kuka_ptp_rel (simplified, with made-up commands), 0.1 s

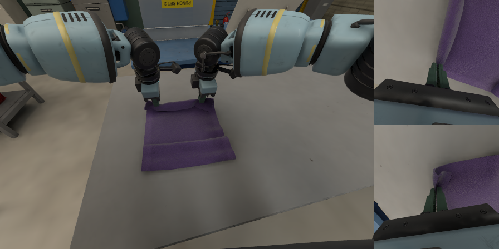R joints 143 15 -112 75 -80 71 -39, 652 -82 56, 24 1 -97, -97 -10 -24, 5. L joints 143 18 -110 80 97 -73 -25, 638 92 57, 24 2 -97, -97 -8 -25, 4. Torso joints 280. Base. Head -3 48. Camera 231 -4 379, 67 -3 -74, -5 -100 0

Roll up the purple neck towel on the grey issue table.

R: PTP_REL {A1 0.68, A2 0.99, A3 -0.58, A4 2.99, A5 -2.30, A6 -1.82, A7 2.68}
R: GRIP(2.6)
L: PTP_REL {A1 0.64, A2 0.72, A3 -0.55, A4 2.84, A5 -2.42, A6 1.18, A7 2.76}
L: GRIP(0.0)
